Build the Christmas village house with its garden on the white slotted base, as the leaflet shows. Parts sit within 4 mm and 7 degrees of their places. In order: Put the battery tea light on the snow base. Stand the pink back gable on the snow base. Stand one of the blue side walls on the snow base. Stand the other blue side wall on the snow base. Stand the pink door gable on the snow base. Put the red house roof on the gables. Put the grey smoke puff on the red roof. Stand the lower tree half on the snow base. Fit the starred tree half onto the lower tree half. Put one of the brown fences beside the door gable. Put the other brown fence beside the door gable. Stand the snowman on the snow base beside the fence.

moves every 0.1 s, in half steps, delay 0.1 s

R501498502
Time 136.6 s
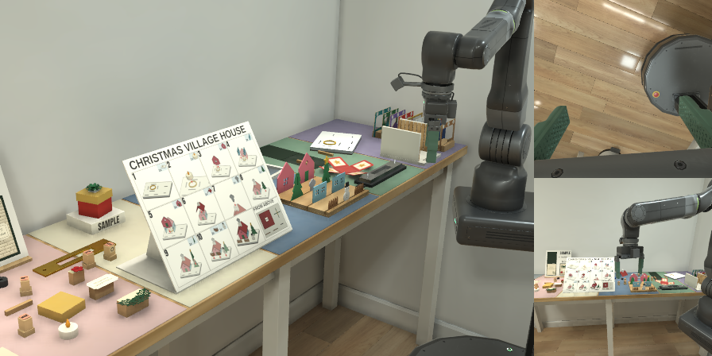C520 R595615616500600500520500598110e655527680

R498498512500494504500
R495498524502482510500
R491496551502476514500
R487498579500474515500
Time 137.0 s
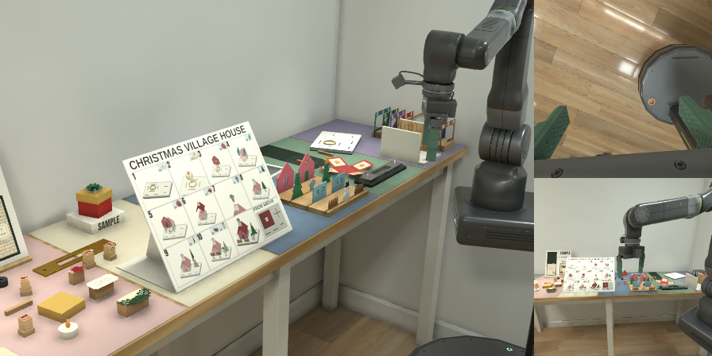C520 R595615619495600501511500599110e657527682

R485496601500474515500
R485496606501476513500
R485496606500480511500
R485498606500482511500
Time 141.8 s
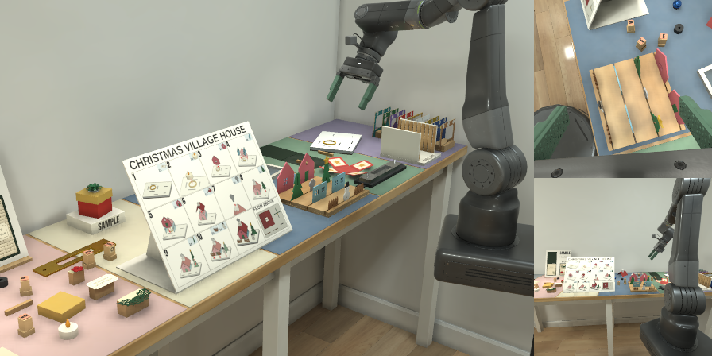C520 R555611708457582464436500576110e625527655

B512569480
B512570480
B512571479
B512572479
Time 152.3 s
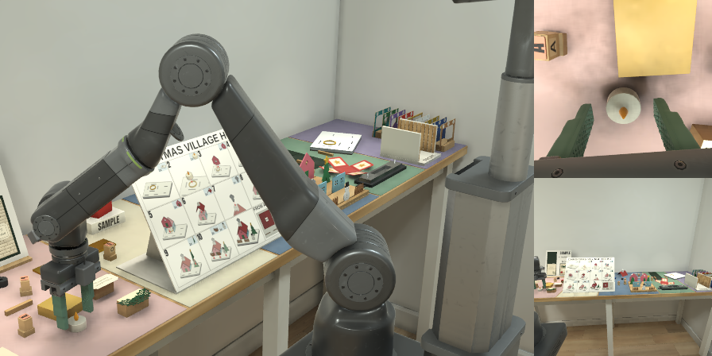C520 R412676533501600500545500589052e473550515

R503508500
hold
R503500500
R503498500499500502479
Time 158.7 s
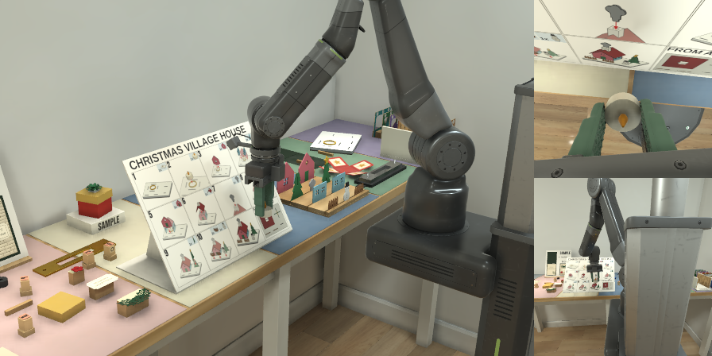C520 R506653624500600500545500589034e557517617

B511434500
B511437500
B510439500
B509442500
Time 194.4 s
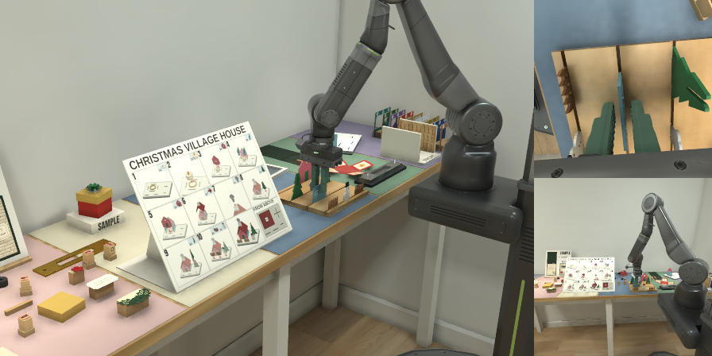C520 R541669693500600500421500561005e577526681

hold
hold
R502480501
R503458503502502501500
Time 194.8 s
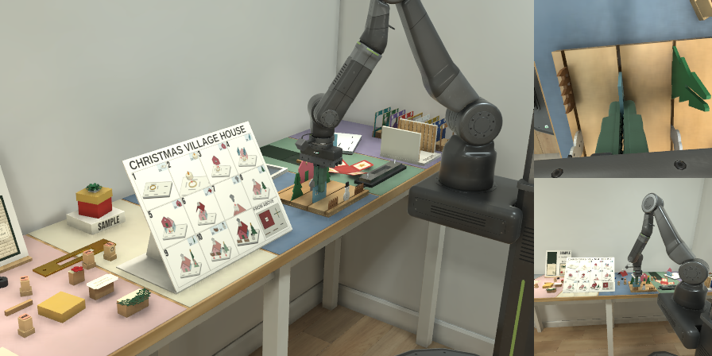C520 R541668694500600500421500561002e577526681

R505440512500512503500
R508432528500522503500
R508430552502526501500
R512432571503526500500
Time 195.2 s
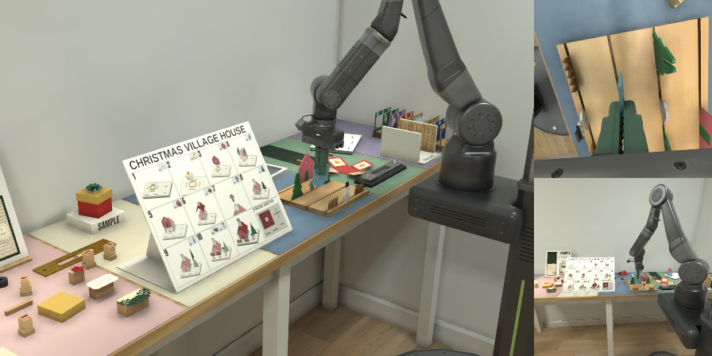C520 R542655698499600501428499569002e588518683

R515440587503526503500
R517450594503524503500
R517462599503522500500
R516472604503520500500
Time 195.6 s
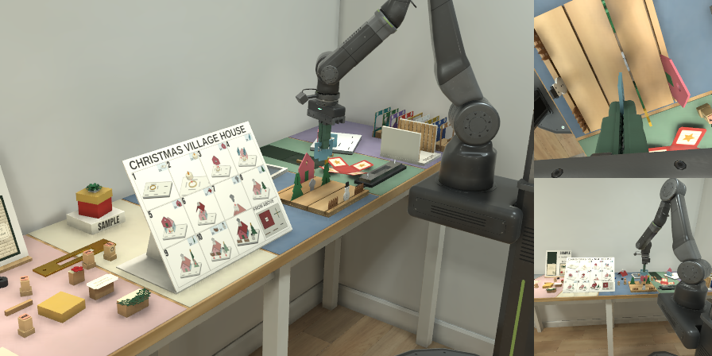C520 R545642720498600503444497583002e600513693

R518484605503520500500
R519492606503520500500
R518498608503518503500
R518500608503516503500
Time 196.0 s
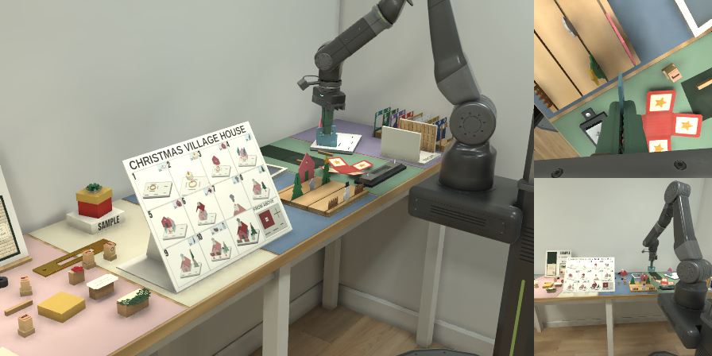C520 R549639744498600504457495590002e601513703

R519500606503518500500
R518500605503518500500
R518502605503516500500
R519500606503516500500
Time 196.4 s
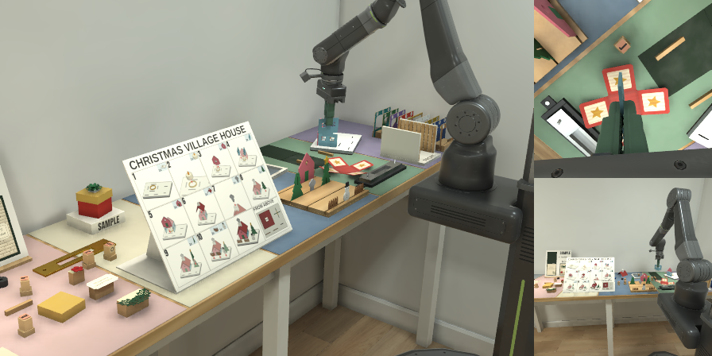C520 R552639767498600505469494595002e599517715

R519500606503518500500
R518500605504518501500
R518500605504518501500
R518500605503518500500
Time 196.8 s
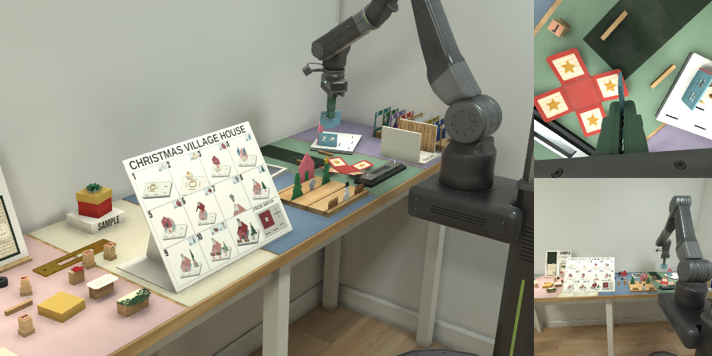C520 R556640788498600507481493598002e597521724

R518500605503518500500
R518500605503518500500
R519502604503520500500
R519504604504524501500
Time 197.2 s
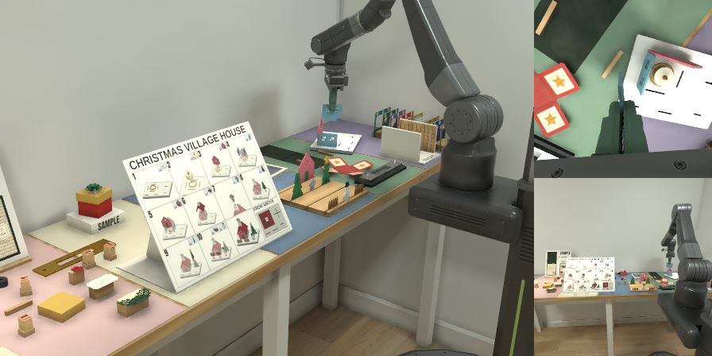C520 R560640815500600508497492600002e596531741

R518508598504524501500
R516516588503524500500
R511530567503522500500
R509548545503520500500
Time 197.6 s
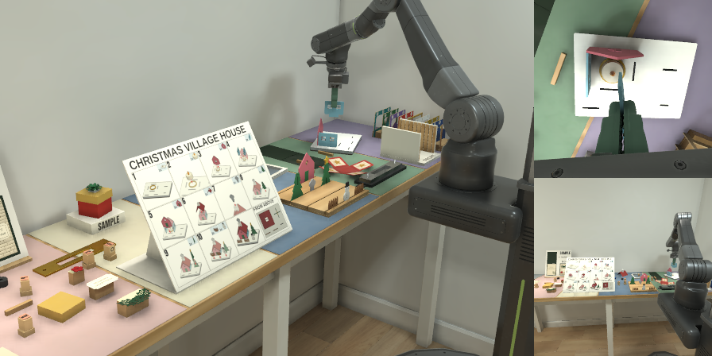C520 R563644835502600510515490598002e594541754

R506570526503518500500
R504586517503516500500
R501574508503512500500
R500550500503506500500
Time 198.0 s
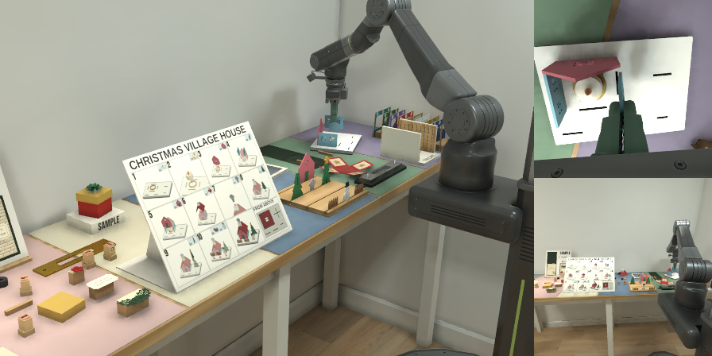C520 R564661840503599511527489596002e591552761

R501524496
hold
hold
hold
hold
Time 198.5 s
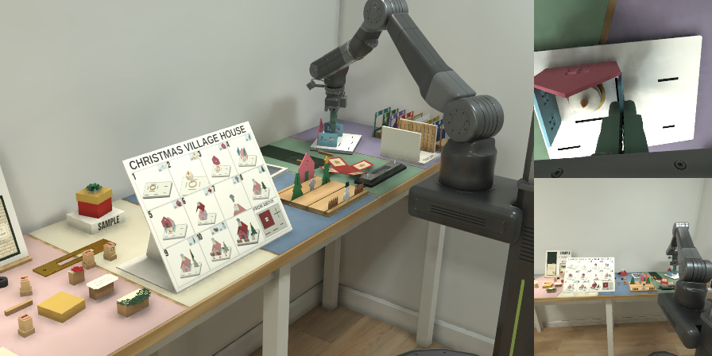C520 R564665839504599512528488595002e590553762

hold
R498496496
R500496494
hold
R500498497
hold
R500500497
R498506496
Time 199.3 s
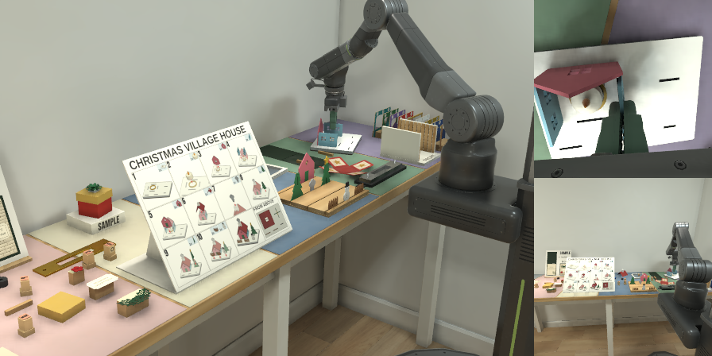C520 R564664839504599512528488595002e590553761

R494512495500502500500
R494512495
R497506497
R498504493
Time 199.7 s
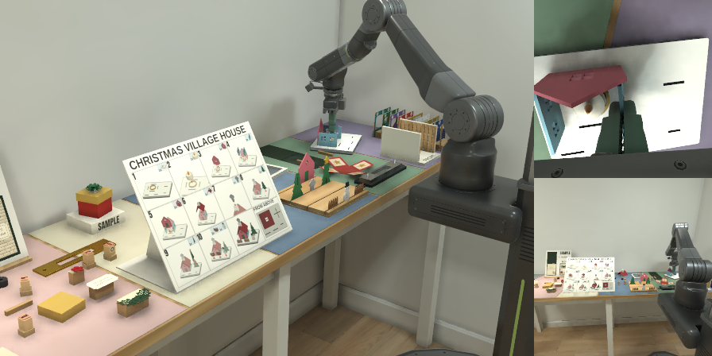C520 R563666838504599512529488595002e589554762

R497504492497500500500
R498506496490500502500
R502506501485500505500
R503510503483500507500
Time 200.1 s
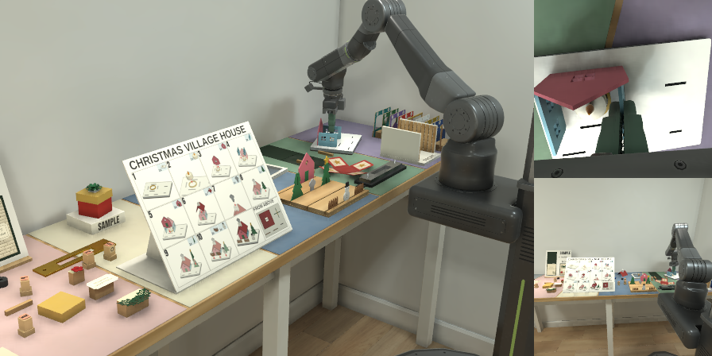C520 R563667838503600508529492595002e589557764

R502508504488500505500
hold
hold
R500500500
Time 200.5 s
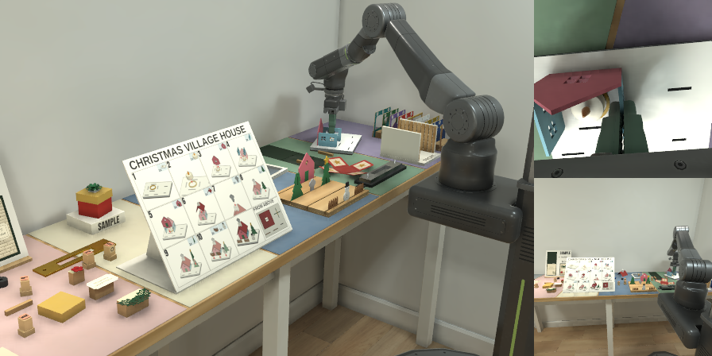C520 R563669839500600500529500596002e590559766

hold
R500500500500500500514
hold
hold
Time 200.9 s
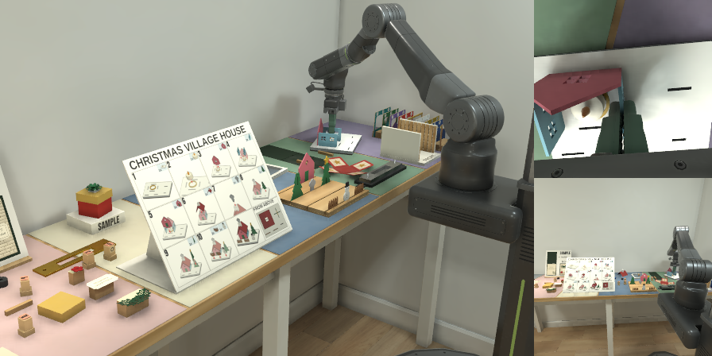C520 R563669839500600499529501596002e590560766

hold
hold
hold
R501500498
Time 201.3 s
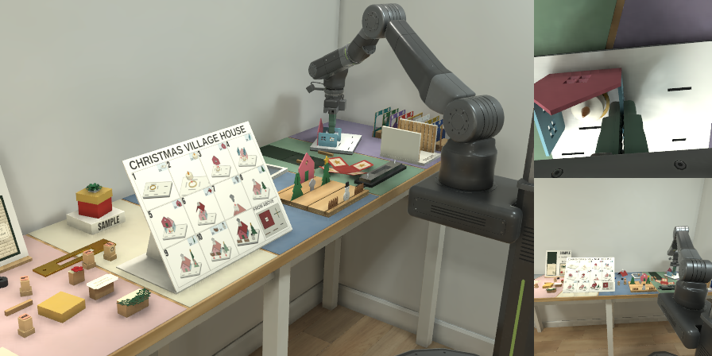C520 R563669839500600499529500596016e590560766

hold
hold
hold
hold
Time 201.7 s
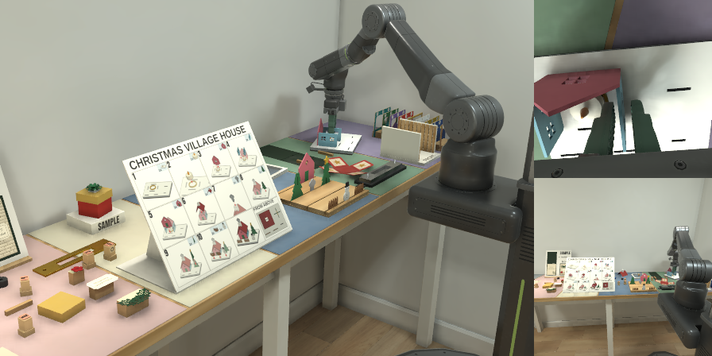C520 R563669840500600500529500596016e590560766

hold
hold
R500478497
R500460497
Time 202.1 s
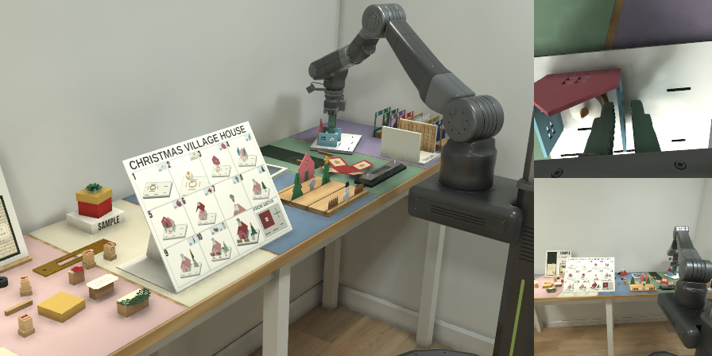C520 R563669839500600500529500596016e590559766

R500456494500492500500
R497462485500482500500
R491470461500474500500
R486478437500468500506
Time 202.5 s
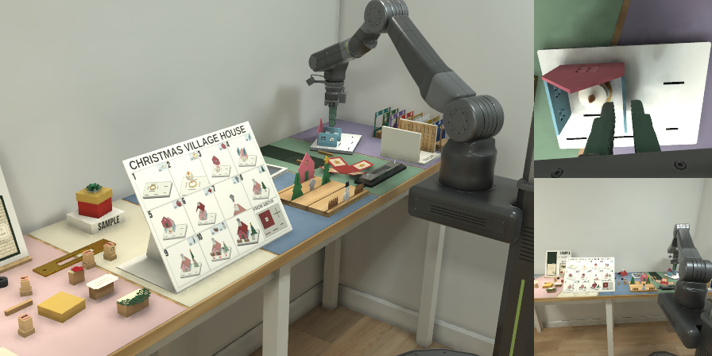C520 R563660837500600500520500598016e591552762

R481484415500468500500
R479486402500470500512
R476486397500472500500
R474486396500474500517
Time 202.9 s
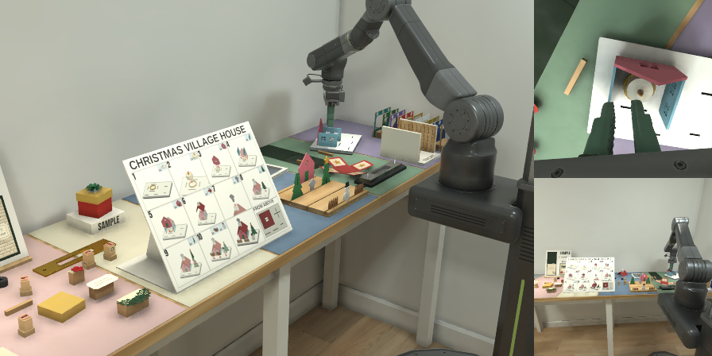C520 R558657819500600500496500600026e590541750

R477488395500476500500
R477490395500476500504
R476490397500478500500
R476490397499478502500
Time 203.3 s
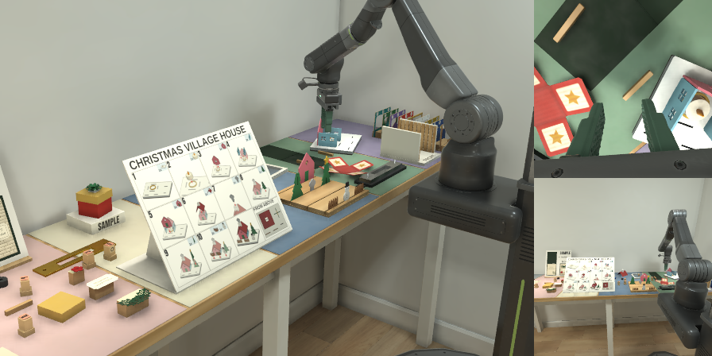C520 R553655796500600501477500597037e588532736

R477490395499478502500
R478490397500478500500
R477490398500478500500
R476490397498478499500
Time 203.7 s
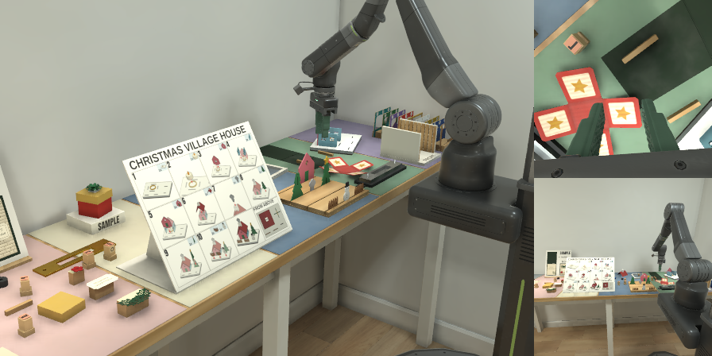C520 R547653773500600501461499592037e588525722

R476488397497478500500
R477488398499476502500
R478488397500474500500
R479488399500472500500
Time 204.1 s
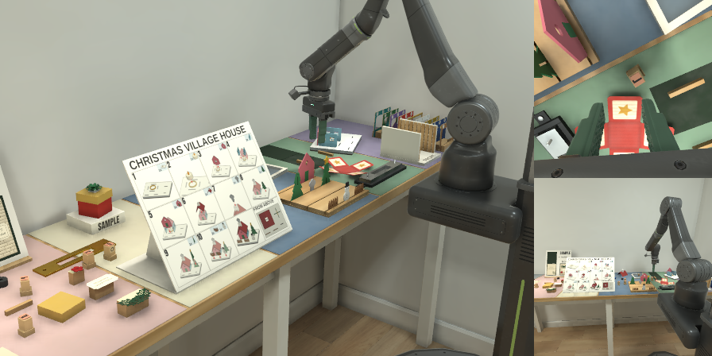C520 R542650750500600501445500584037e588521709

R481488409499468502500
R483488422497466500500
R490492447498470499500
R495498472500474500500
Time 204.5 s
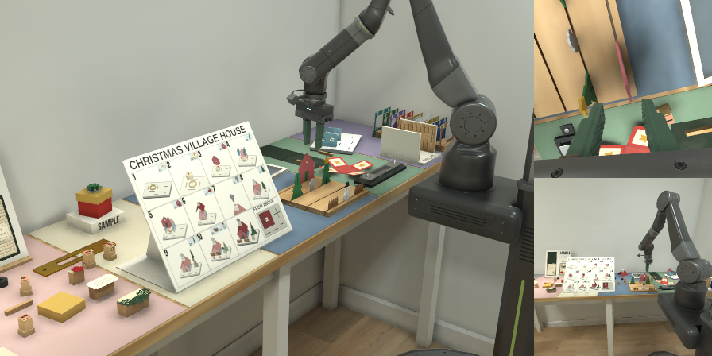C520 R537648732500600500427500568037e589519700

R498500490
R501498498499496502500
hold
hold
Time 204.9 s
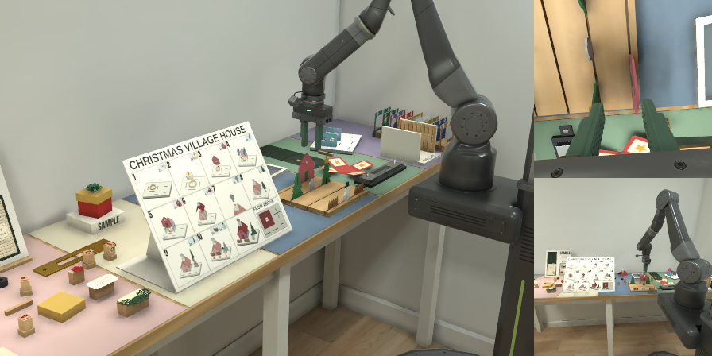C520 R537648729500600500421500561037e589519700

hold
hold
R503500500
R503500503
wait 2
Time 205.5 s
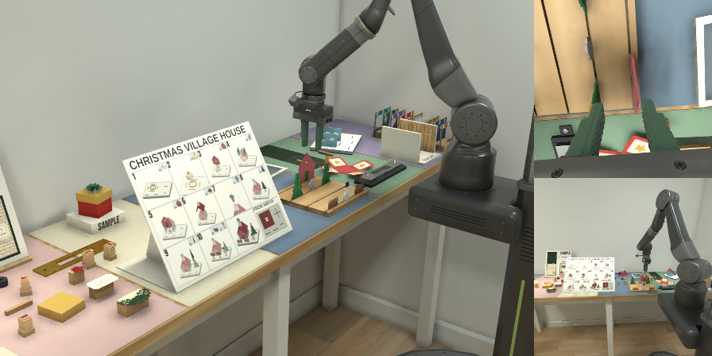C520 R537648730500600500421500561037e589519700

hold
R493516508
R485536514500500500488
R488552511
R496558505500500500481
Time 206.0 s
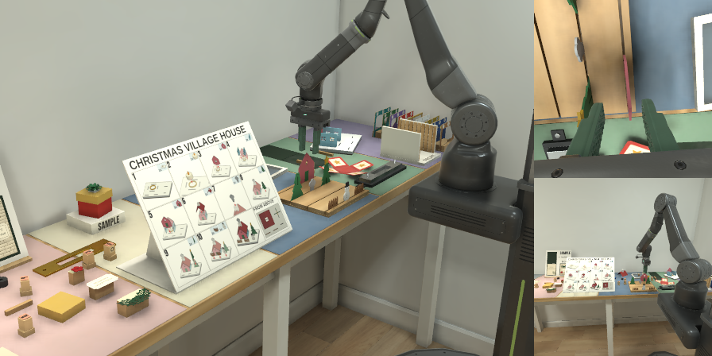C520 R534655732500600500421500561037e582523702

R500548500
R502532501500500500479
R503518500
R503510500
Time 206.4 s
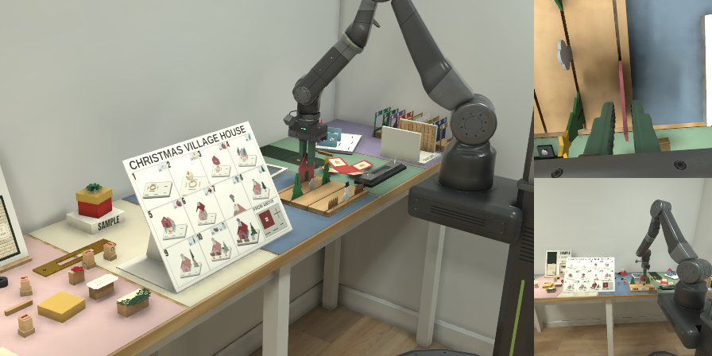C520 R534664732500600500421500561016e576527704

R501504498
hold
hold
R503498500502500501484
hold
